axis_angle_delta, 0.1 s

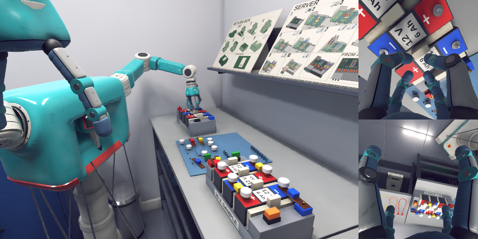R 387 -418 1275, -1 0 -100, 0 100 0, 126, tips 0 -73 123, 72 0 123, 0 72 123, -72 0 123. L 336 592 1006, 7 4 -100, 76 64 8, 28, tips 0 21 123, 21 0 123, 0 -21 123, -21 0 123. Base. Camera 587 -578 1341, -27 91 -32, 96 27 -7

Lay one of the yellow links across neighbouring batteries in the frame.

right position: 0.0 0.0 0.0; index: 0.0 0.0 0.0; middle: 0.0 0.0 0.0; ring: 0.0 0.0 0.0
left position: 2.6 -5.2 -0.2; rotation: 0.03 0.07 -1.00 14.1; gripper: 2.9; thumb: 0.0 0.0 0.0; index: 0.0 0.0 0.0; middle: 0.0 0.0 0.0; ring: 0.0 0.0 0.0
base: 0.0 0.0 0.0
